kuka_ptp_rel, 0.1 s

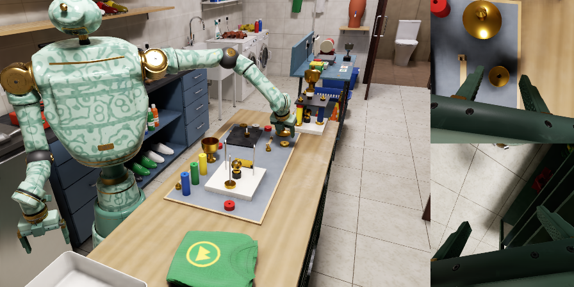R joints 6 2 -3 99 47 -126 49, 374 -235 806, 0 0 -100, 0 100 0, 110. L joints 39 94 -83 63 102 -62 -57, 153 803 935, -27 36 -89, 81 59 0, 59. Torso joints 417. Base. Camera 1295 78 1581, -84 27 -46, 32 95 -3

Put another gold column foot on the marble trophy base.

L: PTP_REL {A1 -0.53, A2 -1.02, A3 -0.57, A4 -0.92, A5 -0.08, A6 1.20, A7 -0.16}
